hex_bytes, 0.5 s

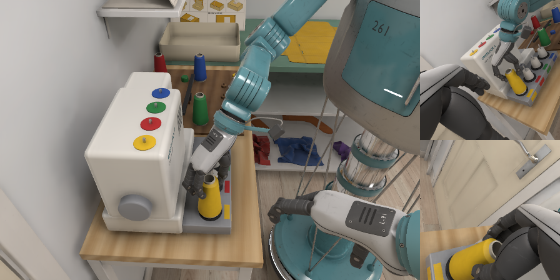R -2 489 399, 1 100 -1, -80 0 -60, 35, tips 14 21 124, 21 70 126, 4 72 125. L 148 369 214, -8 96 26, 82 21 -53, 96, tips 15 12 123, 21 -106 124, 4 -106 125. Base. Camera 624, 0 66 75, 100 0 0

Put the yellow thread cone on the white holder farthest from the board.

7FB7FF8068008008009857D96F583580B8D482C7FC85A81B800800800800800800000800800800800800800800800800800800800
